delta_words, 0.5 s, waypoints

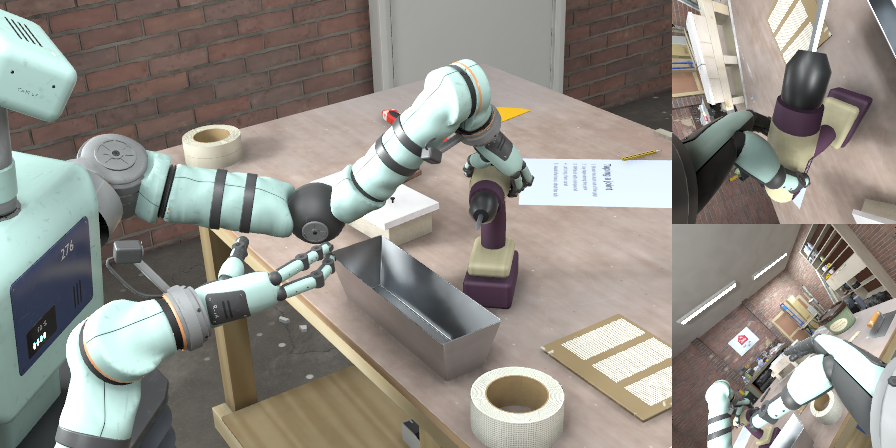R -91 491 906, 40 -8 91, 91 -3 -40, 81, tips 13 -10 103, 18 89 104, 3 90 105. L 186 632 1338, -14 74 66, -89 -38 23, 55, tips 13 -6 104, 18 -74 105, 4 -74 105. Camera 823, -3 46 89, 100 7 0

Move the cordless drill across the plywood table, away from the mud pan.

R right 0 L right 0 close 22t503456487i499531494m500519497
